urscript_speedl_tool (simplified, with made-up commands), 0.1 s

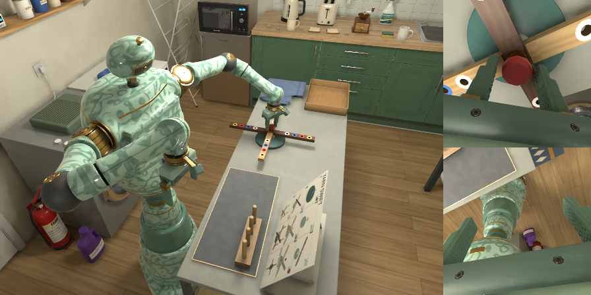R -139 685 619, 0 100 0, -52 0 -86, 110. L 241 1030 1373, -1 100 2, -84 0 -54, 47. Base. Camera 1127, -2 65 76, 100 3 0

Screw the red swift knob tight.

right: speedl(in_tool([0.000, 0.000, 0.000, 0.00, 0.00, 0.00]), a=5)
right: rq_move(0)
left: speedl(in_tool([0.000, 0.000, 0.000, 0.03, 0.01, -2.03]), a=5)
left: rq_move(146)
set_base([0.000, 0.000, 0.00])
